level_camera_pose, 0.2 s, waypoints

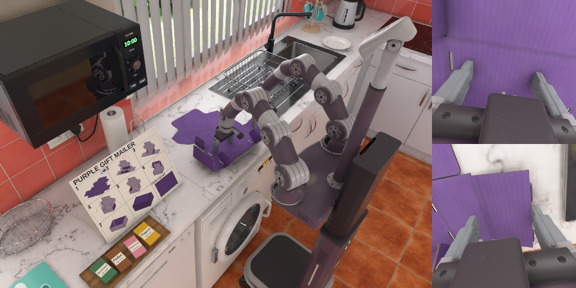R 263 1192 1435, -4 100 -4, 70 6 71, 83. L 62 1211 1266, -7 99 7, 72 0 70, 94. Base. Camera 2137, 2 69 73, 100 -2 0
R566798609496600496570506571083 L516803567493599507572500570094 B500500500

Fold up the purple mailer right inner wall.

R565798608495600494570507571080 L515805567492599508571500570094
